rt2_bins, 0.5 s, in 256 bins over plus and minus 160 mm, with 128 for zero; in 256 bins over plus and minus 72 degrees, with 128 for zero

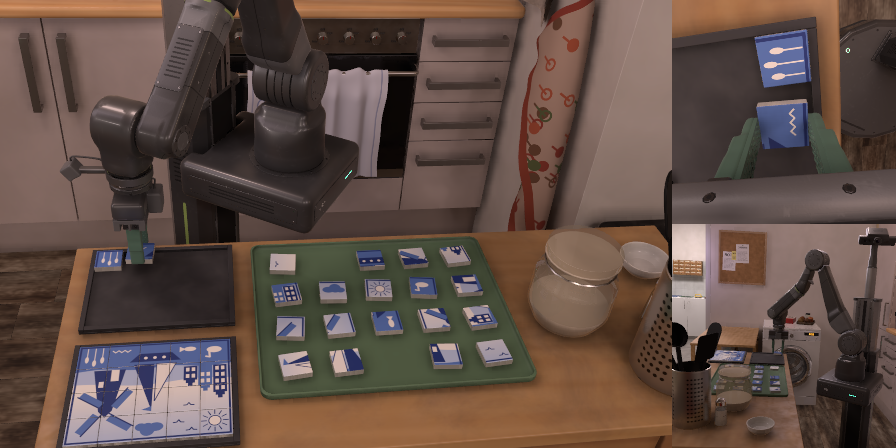R 15 -444 44, 0 0 -100, -49 87 -1, 41. Base. Camera 659 -1194 825, -30 74 -60, 91 41 6

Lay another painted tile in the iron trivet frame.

0 124 128 126 128 128 131 183 128 128 128
